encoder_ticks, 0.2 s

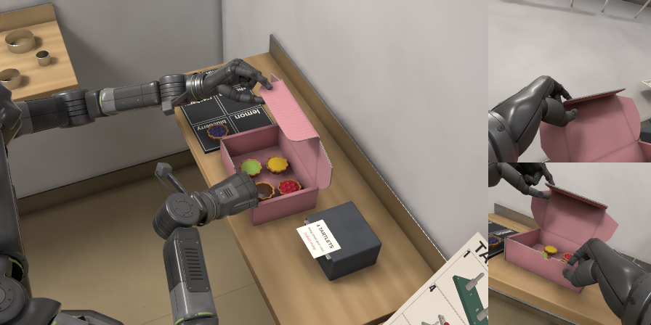R joints 81 39 -77 122 -164 68 -89, 554 -34 60, 43 38 -82, 88 0 47, 0, tips 16 39 123, 17 53 125, 6 45 63, -10 43 56, -22 42 51. L joints 57 37 -38 98 8 -3 63, 652 98 202, 68 -70 -24, -33 0 -94, 8, tips 16 -33 124, 15 -69 126, 6 -43 70, -10 -40 61, -22 -40 56. Torso joints 184. Base. Camera 252 -736 985, 27 62 -74, 92 -39 1
2964,2490,1176,3438,185,2820,1037,0,16,39,123,17,53,125,6,45,63,-10,43,56,-22,42,51,2696,2466,1612,3169,2143,2015,2766,8,16,-33,124,15,-69,126,6,-43,70,-10,-40,61,-22,-40,56,184,0,0,2048

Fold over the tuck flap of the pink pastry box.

2964,2490,1176,3438,184,2820,1037,0,17,54,117,20,36,117,6,45,63,-10,43,56,-22,42,51,2688,2465,1614,3166,2141,2013,2764,6,16,-31,124,16,-59,124,6,-43,73,-10,-41,65,-21,-39,58,184,0,0,2048
